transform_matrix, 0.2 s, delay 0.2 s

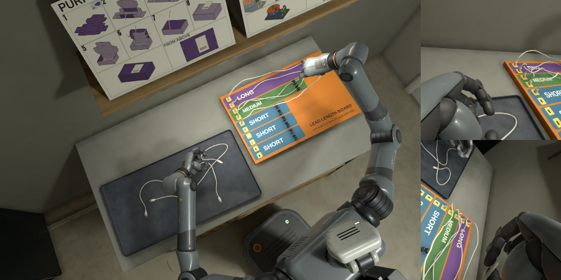R 569 -423 314, 28 -17 -94, 55 84 1, 0, tips 15 33 108, 24 49 109, 6 45 64, -14 43 56. L 599 78 114, -35 -68 -64, -93 32 17, 9, tips 17 -28 107, 26 -65 109, 6 -44 75, -13 -40 67. Base. Camera 286 218 1508, 25 -14 -96, -63 -77 -5
right matrix: -0.788 0.546 0.284 0.569 0.518 0.838 -0.174 -0.423 -0.333 0.010 -0.943 0.314; gripper: 0.000; thumb: 0.015 0.033 0.108; index: 0.024 0.049 0.109; middle: 0.006 0.045 0.064; ring: -0.014 0.043 0.056
left matrix: -0.085 -0.931 -0.355 0.599 -0.657 0.320 -0.683 0.078 0.749 0.175 -0.639 0.114; gripper: 0.009; thumb: 0.017 -0.028 0.107; index: 0.026 -0.065 0.109; middle: 0.006 -0.044 0.075; ring: -0.013 -0.040 0.067
base: 0.000 0.000 0.000

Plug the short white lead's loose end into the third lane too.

right matrix: -0.787 0.549 0.281 0.559 0.519 0.836 -0.179 -0.522 -0.333 0.004 -0.943 0.239; thumb: 0.019 0.050 0.099; index: 0.023 0.032 0.095; middle: 0.006 0.045 0.063; ring: -0.013 0.043 0.056
left matrix: -0.085 -0.931 -0.355 0.599 -0.657 0.320 -0.682 0.078 0.749 0.175 -0.639 0.114; index: 0.025 -0.065 0.109
